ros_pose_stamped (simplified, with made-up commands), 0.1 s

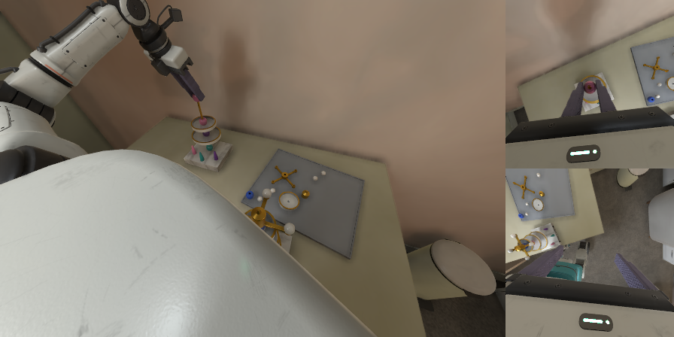R 325 -181 474, 0 0 -100, 0 -100 0, 128. L 403 606 289, 43 8 -90, 16 -99 0, 30. Base. Head 45 49. Camera 126 55 563, 47 46 -75, 70 -71 0
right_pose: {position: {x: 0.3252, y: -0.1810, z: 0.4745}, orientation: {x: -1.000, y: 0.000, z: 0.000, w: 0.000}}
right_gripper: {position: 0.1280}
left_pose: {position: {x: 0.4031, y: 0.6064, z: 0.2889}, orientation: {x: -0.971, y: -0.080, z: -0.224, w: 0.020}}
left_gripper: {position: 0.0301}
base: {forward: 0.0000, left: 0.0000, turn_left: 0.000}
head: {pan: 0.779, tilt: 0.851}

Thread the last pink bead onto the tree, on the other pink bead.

right_pose: {position: {x: 0.3253, y: -0.1814, z: 0.4738}, orientation: {x: -1.000, y: 0.000, z: 0.000, w: 0.000}}
left_pose: {position: {x: 0.4031, y: 0.6064, z: 0.2559}, orientation: {x: -0.971, y: -0.080, z: -0.224, w: 0.020}}
left_gripper: {position: 0.0222}
base: {forward: 0.0001, left: 0.0000, turn_left: 0.000}
